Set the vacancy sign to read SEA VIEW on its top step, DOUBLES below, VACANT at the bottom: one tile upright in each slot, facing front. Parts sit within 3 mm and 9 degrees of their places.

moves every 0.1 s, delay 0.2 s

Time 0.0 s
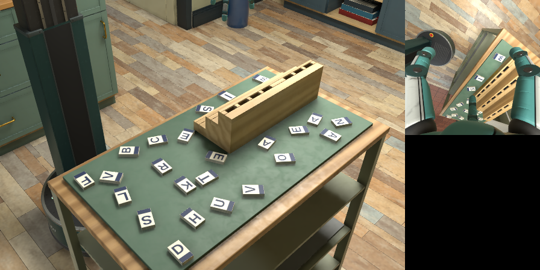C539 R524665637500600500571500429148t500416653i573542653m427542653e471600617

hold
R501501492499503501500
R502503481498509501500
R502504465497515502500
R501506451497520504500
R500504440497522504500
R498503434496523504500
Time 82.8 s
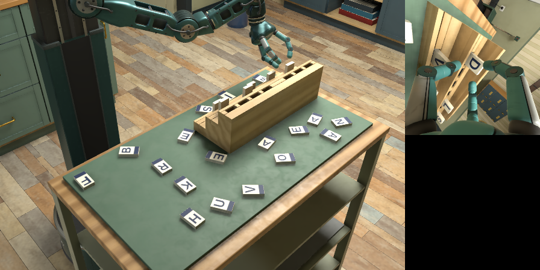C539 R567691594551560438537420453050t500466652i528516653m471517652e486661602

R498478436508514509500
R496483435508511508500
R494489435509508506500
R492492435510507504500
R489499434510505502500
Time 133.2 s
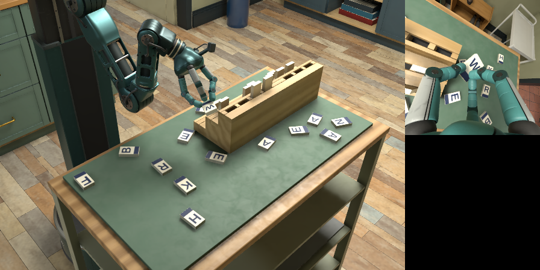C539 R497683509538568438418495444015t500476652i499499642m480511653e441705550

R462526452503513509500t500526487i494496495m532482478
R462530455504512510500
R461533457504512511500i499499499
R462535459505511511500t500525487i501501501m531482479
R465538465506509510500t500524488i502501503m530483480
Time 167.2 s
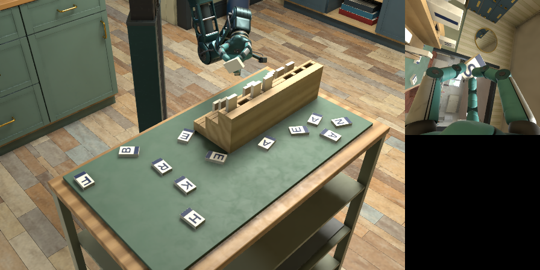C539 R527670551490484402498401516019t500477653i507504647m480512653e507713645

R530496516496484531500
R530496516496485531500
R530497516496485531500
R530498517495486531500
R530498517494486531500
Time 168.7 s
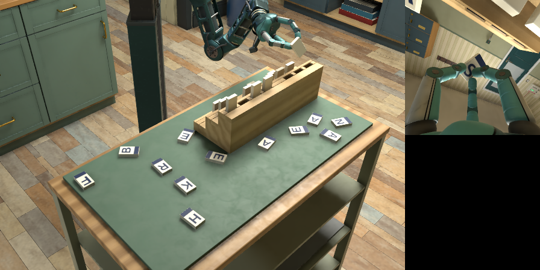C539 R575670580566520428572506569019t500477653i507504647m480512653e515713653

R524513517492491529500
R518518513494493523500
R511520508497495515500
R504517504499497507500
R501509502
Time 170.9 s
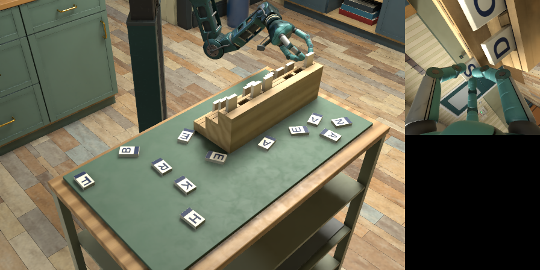C539 R585687588561542433550545574019t500477653i507504647m480512653e513714658

Rt500493499i519511505m495503499
Rt500489500i521512505m491505500
Rt500489501m490506500
Rt500494501m494504501
hold
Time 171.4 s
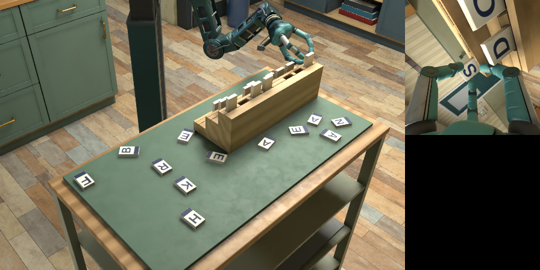C539 R585687588561542433550545574046t500468652i526515652m473516652e513714658

hold
Rt500501500
hold
hold
hold
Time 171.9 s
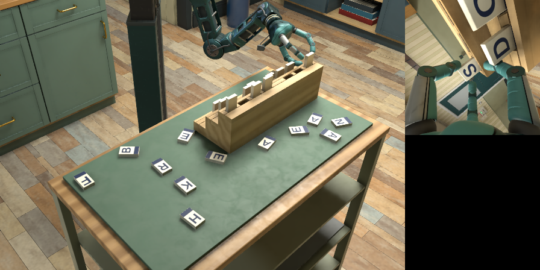C539 R585687588561542433550545574051t500466653i529517652m470517653e513714658

hold
R494493507t500494500i505503501m496503500
R489486512501500497500t500489500i510506501m491505500
R490480510504500487500t500487500i511506500m489506500
R495478504506500477500
R499477498509501471500
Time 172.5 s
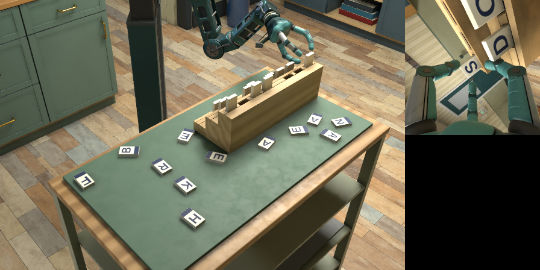C539 R583683591563541434551542575064t500459653i535520653m465520653e512714659

R502478495511501468500
R503478493512501467500
R504480491512501468500
R505481489513502468500
R506483488514502468500
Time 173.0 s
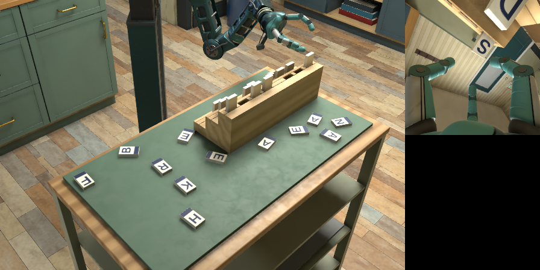C539 R583671590577514438563496577077t500453653i541523652m459523653e513714656

R507485486514502468500
R506487485515502469500
R506488484516502469500
R507489483516502470500
R507490483516503470500
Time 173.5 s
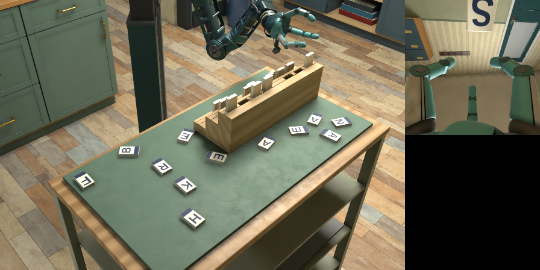C539 R587662583575487435549444567077t500453653i541523652m459523653e517712651

R507491482517503470500
R507493482518503471500
R507495482519503471500
R507497482519503472500
R507498483520503472500
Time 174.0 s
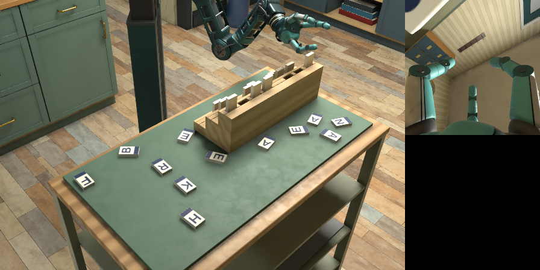C539 R590657572558472423507408538077t500453653i541523652m459523653e523708646

R507500483520504472500
R507502483521504473500
R507504483521505473500
R507506484522505474500
R507508485523506475500
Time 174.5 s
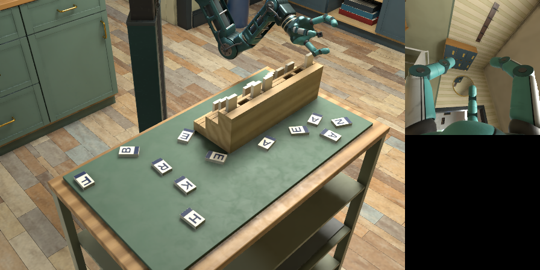C539 R593658564541478411466406508077t500453653i541523652m459523653e529704640

R506509485523506475500
R506512485523507475500
R506514485524507476500
R506516485525508477500
R505517486525508478500
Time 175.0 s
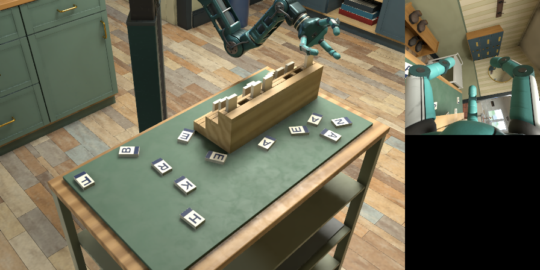C539 R597663555524502403428434481077t500453653i541523652m459523653e534698634

R505520486525509478500
R504520487525510479500
R504522488526510480500
R504523489527511480500
R503524490527512481500
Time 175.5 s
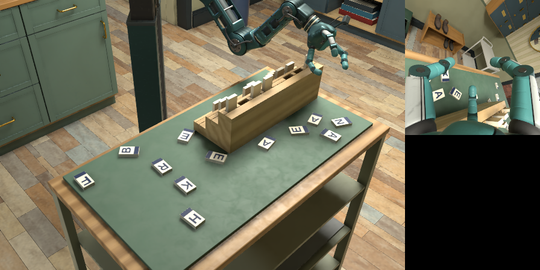C539 R599674548516538409406478474077t500453653i541523652m459523653e537693627

R502525491527512482500
R501526492527513483500
R501527493527513484500
R499528495528514485500
R498530498528514486500
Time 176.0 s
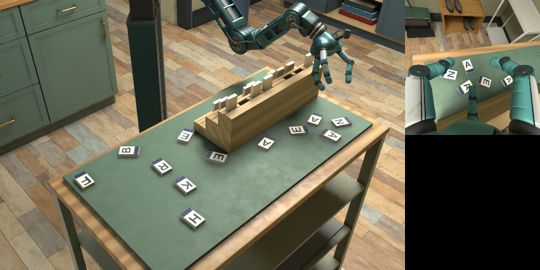C539 R601688544516573433402518496077t500453653i541523652m459523653e536687620

R495532500529515488500
R494536503529515490500
R491539506527514492500
R490541508524512495500
R493537506515508497500
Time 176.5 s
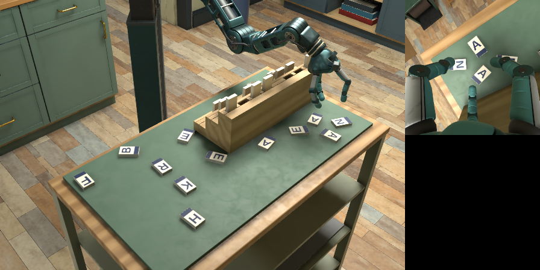C539 R599706545521594472411530534077t500453653i541523652m459523653e533685614

R497529502
R500517501
hold
hold
hold
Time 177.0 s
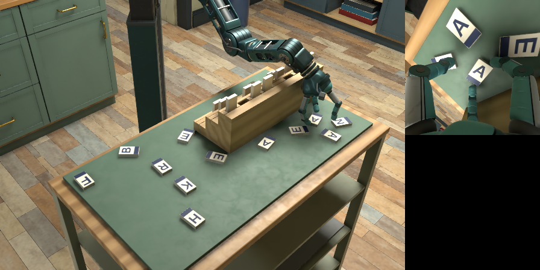C539 R596720547523597487416526548077t500453653i541523652m459523653e530687614

R500500500
hold
Ri490494501m511494500
hold
Ri490494501m511494500
Ri489494500m511494500
Ri489494499m511494499
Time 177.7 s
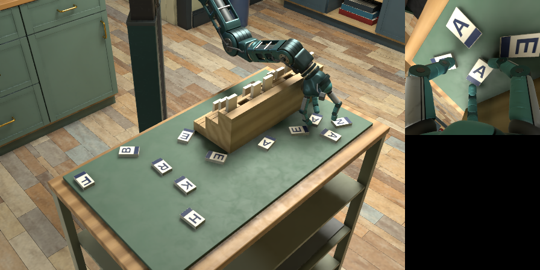C539 R596720547523596487416526547067t500453653i534520654m467519653e530687614

Rm512493499
Rm512493498
Rm512493497
Ri490494497
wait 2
R500492500
R499478498500501499500
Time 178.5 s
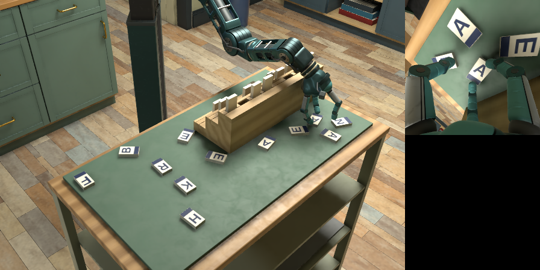C539 R596719547523596487416527547064t500453653i533519655m468518655e530687614

R494461490499503495500
R485452483499504492500
R474447480498505490500
R465447480497505489500
R457451483495504490500
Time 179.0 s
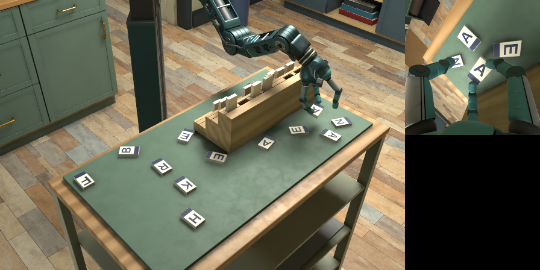C539 R591700541531594484422535551064t500453653i533519655m469518655e528683609

R453453486494502491500
R450457489493502493500
R447459491493502494500
R443464493493502496500
R441468494492501498500
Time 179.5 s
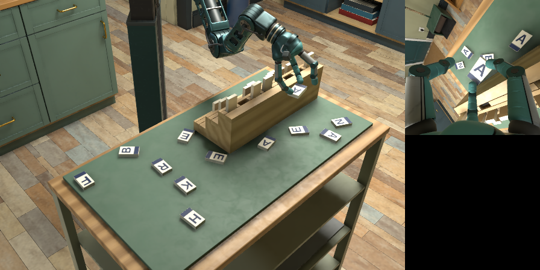C539 R567676534544585472431552550064t500453653i533519655m469518655e514684602

R438476495492502501500
R436484497493502503500
R435497499496503505500
R435508501498503507500
R437519501500503508500
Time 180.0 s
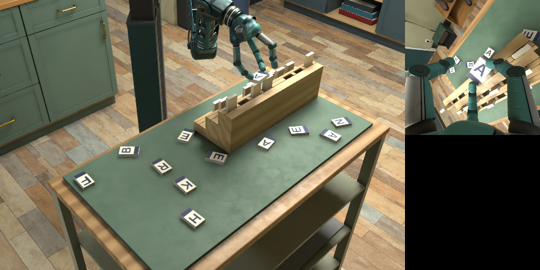C539 R534665531542582460432557546064t500453653i533519655m469518655e496684599

R439526501502503508500
R442533501505504507500
R445538502507504507500
R449542503508504506500
R451545503509505505500
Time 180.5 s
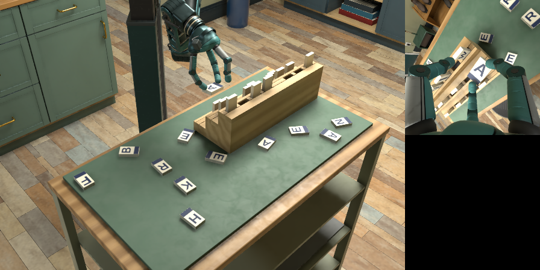C539 R503680532528588462428546552064t500453653i533519655m469518655e481689604

R454548504510505504500
R457550505511504504500
R463552506511504503500
R470549505510504502500
R482542504506502501500
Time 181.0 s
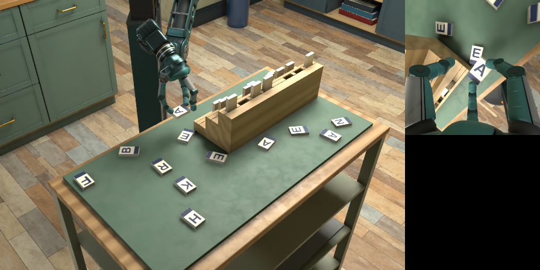C539 R479705534520595477430530564064t500453653i533519655m469518655e472694610

R494532502503501500500
R500518501
hold
R500500500
hold
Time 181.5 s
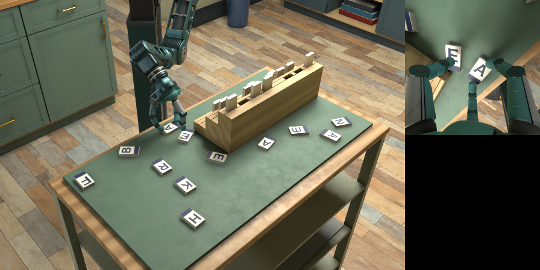C539 R475719535519597482431526568064t500453653i533519655m469518655e472696614

Ri507504500m491505500
Ri513507500m488507500
Ri513508500m487508500
Ri508505499m491505499
Ri500500498m498501498
Rm501499498
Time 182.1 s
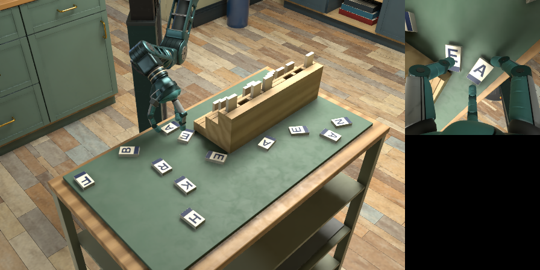C539 R475719535519597482431526568082t500453653i545526655m457525655e472696614

hold
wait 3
R500489500t500506500i495497500m505497500
R500477499t500511500i490494500m510494500
R498467496505504500500t500512500i489494500m511494500
R496467493511508499500t500501499i498499499m502499499
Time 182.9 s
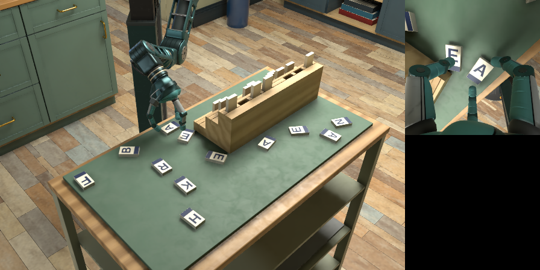C539 R475716535519597482431526568075t500456653i540523653m460523653e471695612

R494476493519512497500t500508498i490494497m510494497
R494490495525516495500t500503500i497498500m503499500
R494500497527519495500t500505500i494496499m506496499
R495507500526520497500t500513496i484490494m516491494
R496519503522518498500t500502500i497498500m503498500
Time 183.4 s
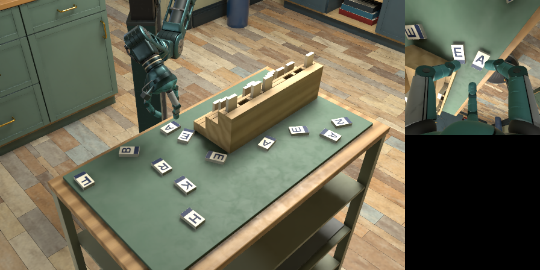C539 R472705533522597507447506585050t500467652i529517652m471517652e468679599

R497531505517515499500t500497501i504502502m496502502
R499534504510509500500
R500528502
R500517501
R500506500499500500500
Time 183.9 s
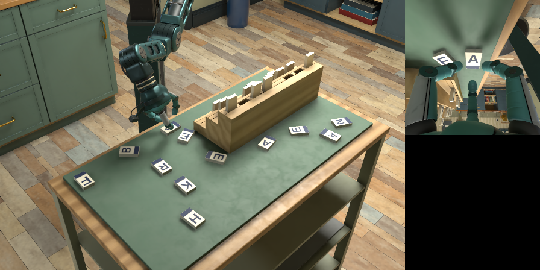C539 R471717535530590531470478593048t500467652i528516652m472516652e468674596

hold
R500500500
Rt500502500i497498500m503498500
R499500501500501500500t500508500i492496500m507496500
R499500501500502500500t500511500i489494500m511494500
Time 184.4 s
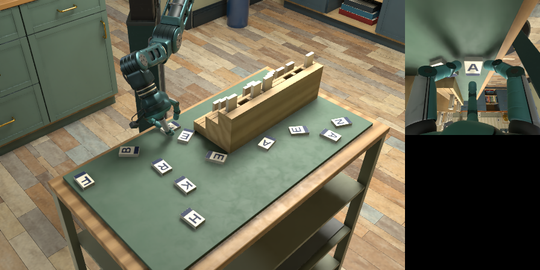C539 R471720535530591530470479593050t500467652i529517653m471517653e468675596

R499500501500502500500t500511500i489494500m511494500
Rt500503499i495497498m505497498
Rt500507497i490494495m509495496
Rt500508497i489494495m508495496
R500501500t500509497i488493495m508495497
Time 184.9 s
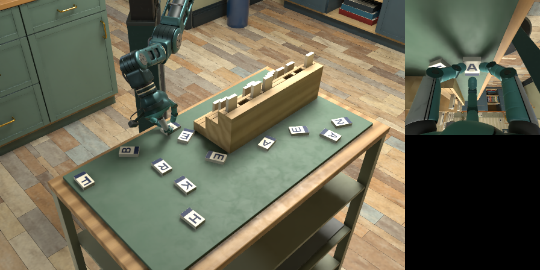C539 R471720535530591529472479594028t500477652i520512653m483510651e468676597

Rt500510497i487492494m506497497
R500499500i485492493m504498498
R500490500t500511496i484491493m503498498
R501480501499499500500t500512495i483490492m503498498
R506473503494495498500t500514494i483490491m503498498
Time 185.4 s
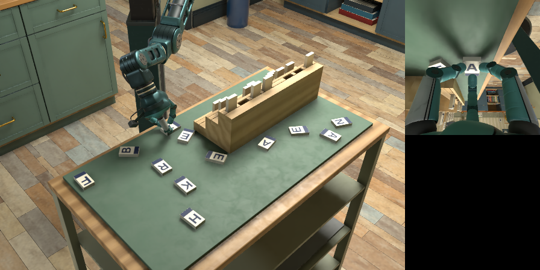C539 R471719535530591529472479594020t500476653i520511653m492505647e468676597

R513472506488491497500t500513494m502499499
R518475510484486496500t500515494i482490491m502499499
R523479514481483497500t500517493i480488489m504498498
R526481518478481497500t500517492i479488488
R528482521476480498500t500518491i478487487m504498497
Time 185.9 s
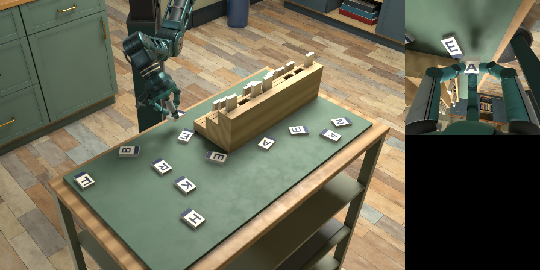C539 R477706539530594514455501589018t500476653i520511653m496503645e470683601

R529484524476479499500t500519491i477487486m504498497
R531485525475479499500t500520491i476486486
R532485525474479500500t500521490i475485484m503498498
R533486525474479501500i474485484
R535487526474480501500t500522489i473484483m503498499
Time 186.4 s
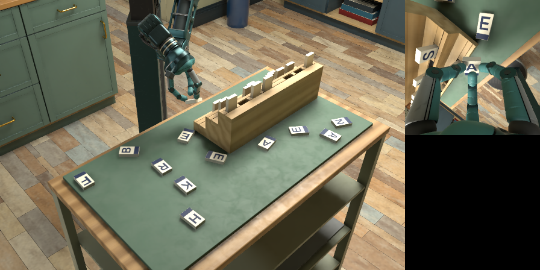C539 R493697550532593482427536558015t500476653i520511653m501500642e475698614

R537489527473481500500t500523489i472484482m503498499
R539490528472482500500t500524488i471483481m503498498
R542490528472482499500
R545490530472483498500t500525487i470482479m502499498
R547492532472484497500
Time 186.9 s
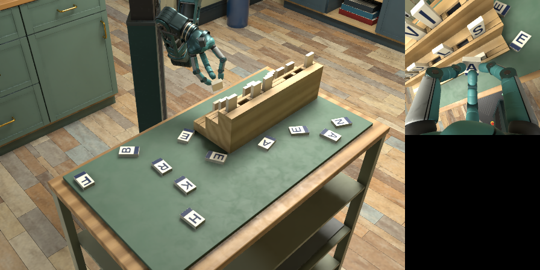C539 R512691564542577451415552508018t500476653i520511653m505497640e482709631

R549494534472485496500i471483480m499500500
R549498536474487495500
R548505537478489495500t500524488i471483481m499501501
R543515536482491496500
R530529528489495499500
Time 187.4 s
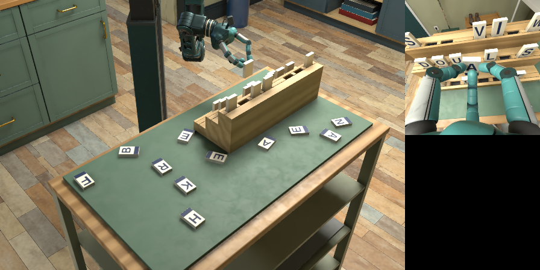C539 R538688581560546435422550463018t500476653i520511653m504497639e491717659

R517540518497499502500
R507539508501500503500t500522489i473485483m498501501
R501530502502500503500t500516493i481489489m492505506
R499517499t500512495i485492493m488507508
hold
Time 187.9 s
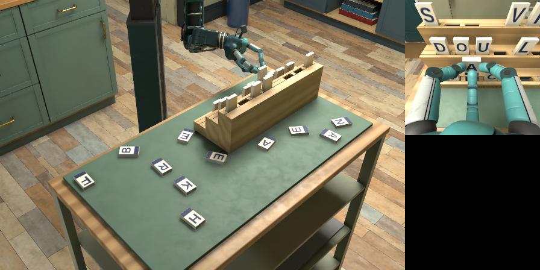C539 R547705590562541433422545456016t500476653i520511653m502499641e489717680

Ri485491492m495503503
Rt500513495i484491492m500500499
hold
hold
R499502501
R499503501
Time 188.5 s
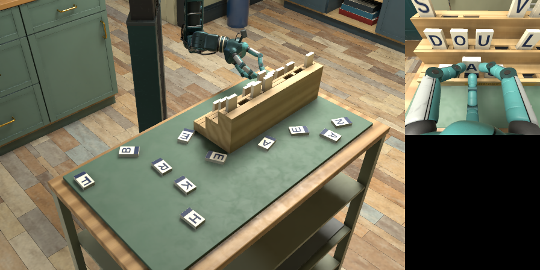C539 R546706590562542434422545456019t500476653i520511653m494503646e489716680

R499505501
R500507500
R500509500
R500509500
R500509500
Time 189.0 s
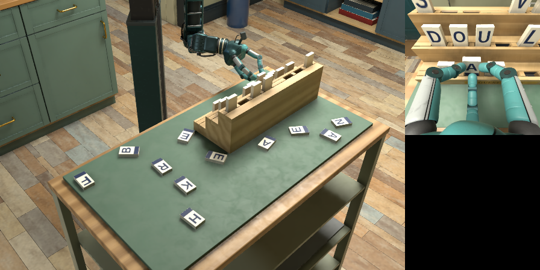C539 R546710590562542434422545456019t500476653i520511653m494503645e489716682

R501507499
R501504499
hold
hold
Rm500500501
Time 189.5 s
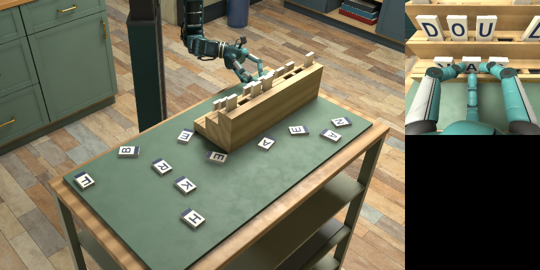C539 R546712590562542434422545456019t500476653i520511653m494503645e489716683

Rt500508496i490494494m495503503
Rt500498499i501500498m484509506
Rt500491500i508505500m478513506
Rt500490500i510506500m481511504
hold
Rt500497500
hold
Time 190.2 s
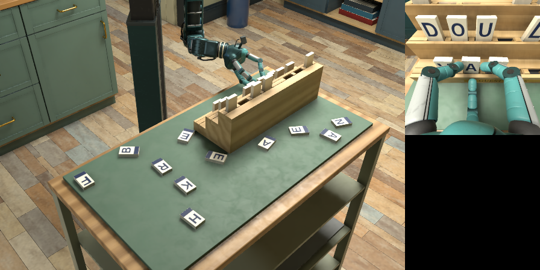C539 R546712590562542434422545456045t500468653i527515652m474515652e489716683

hold
R500500501
R499499501
hold
R500500500
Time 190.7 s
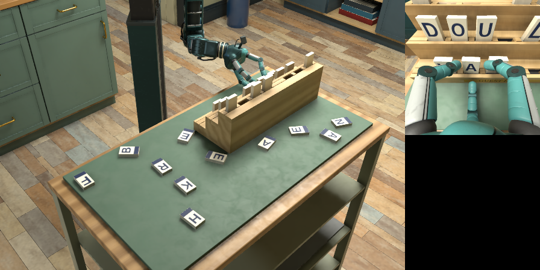C539 R546712590562542434422545456051t500466653i530517652m471517652e489716683

hold
hold
R494492506
R490482511
R493465506501499498500
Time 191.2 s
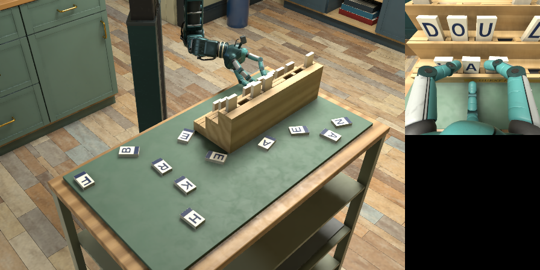C539 R546712590562542434422545456051t500466653i530517652m471517652e489716684

R502452495502498496500
R514447481503497494500
R524449471505498493500
R532455463509499493500
R537462460514501494500
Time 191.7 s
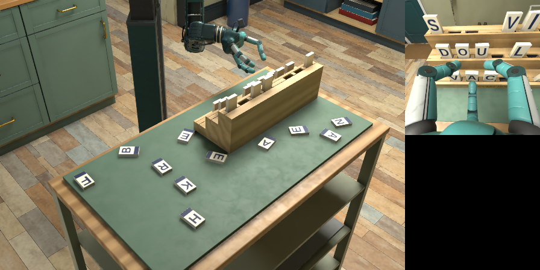C539 R547691588566540437426551456051t500466653i530517652m471517652e491718664

R540473456519504494500
R543482452523507494500
R545493450526509495500
R545502449528511496500
R543514450528513498500
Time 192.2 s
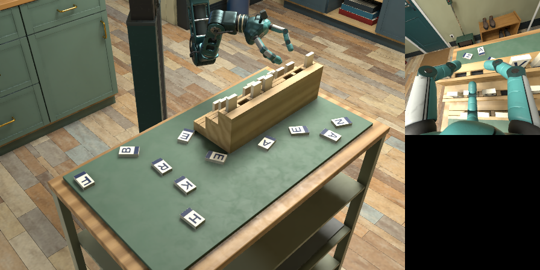C539 R568676566567552447431569480051t500466653i530517652m471517652e505708629

R541524452527515501500
R538533457524515504500
R534538462521515507500
R528542468517514509500
R523542472515513510500
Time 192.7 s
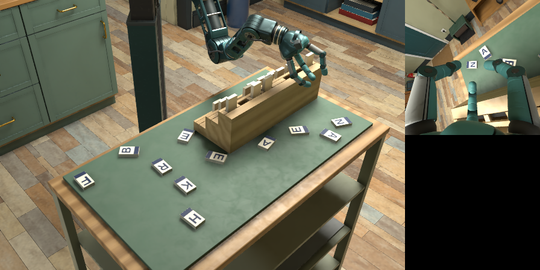C539 R589686542555574463431566529051t500466653i530517652m471517652e521692614

R518542477513511511500
R514541482511509511500
R509541488509507511500
R505540492507506510500
R501537497504504507500
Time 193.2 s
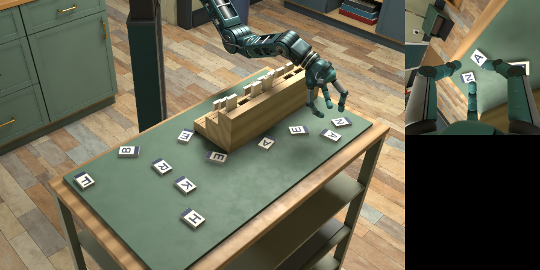C539 R600706530534590474429543556051t500466653i530517652m471517652e532677607

R500532500
R499520501
hold
R499501500
hold
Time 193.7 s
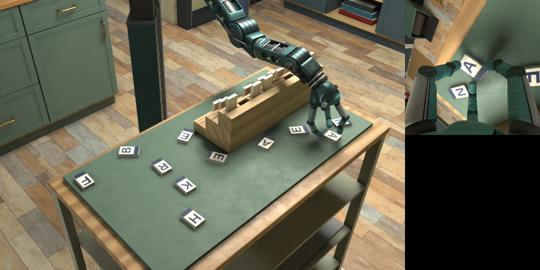C539 R601720529526594478429534561051t500466653i530517652m471517652e534674606

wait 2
Ri493496502m507496502
Ri492495501m508495501
Ri491495500m509495500
Ri489494498m511493498
Ri488493497m512493497
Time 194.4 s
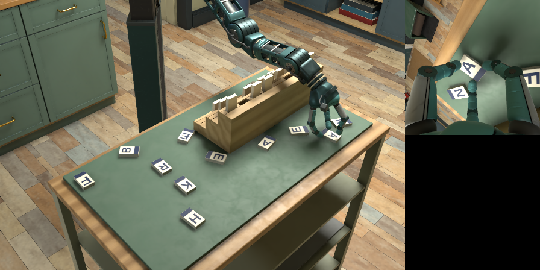C539 R600720529526594477429534561043t500466653i524514654m476514654e534675607

Ri488493496m513493495
Ri487492495m514492494
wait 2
R500490500
R498479498499499502500
R491469491494494509500
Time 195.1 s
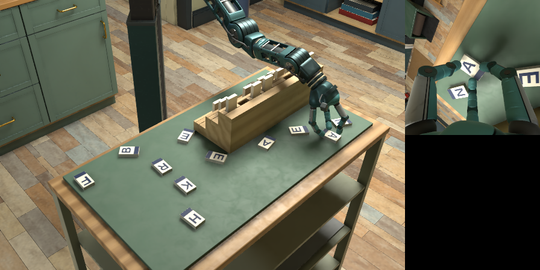C539 R600720529526594477429534561038t500466653i521512654m479512654e534675606

R481468485489488516500
R474470480486484522500
R471475480486483525500
R470478480487482527500
R469480481488481527500
